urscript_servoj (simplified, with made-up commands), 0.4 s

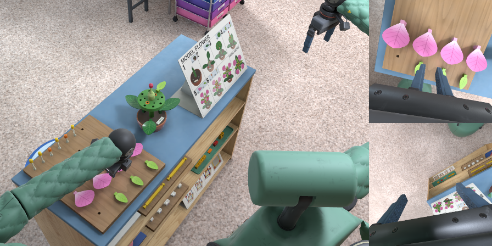R joints 38 102 -12 112 -71 110 -160, 493 -650 430, 0 0 -100, 0 100 0, 110. L joints 100 50 -101 132 79 -86 -77, 606 165 147, 21 8 -97, 36 -93 0, 24. Torso joints 615. Camera -77 450 1293, 48 -42 -77, -60 -80 5
right: servoj([0.6559, 1.7769, -0.2093, 1.9483, -1.2330, 1.9186, -2.7917])
right: rq_move(0)
left: servoj([1.7369, 0.8759, -1.7620, 2.3003, 1.3809, -1.4981, -1.3362])
left: rq_move(200)
set_torso([0.615])

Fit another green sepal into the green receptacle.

right: servoj([0.6527, 1.7752, -0.2089, 1.9455, -1.2359, 1.9187, -2.7940])
left: servoj([1.6462, 0.9277, -1.8177, 2.3304, 1.2483, -1.4403, -1.3991])
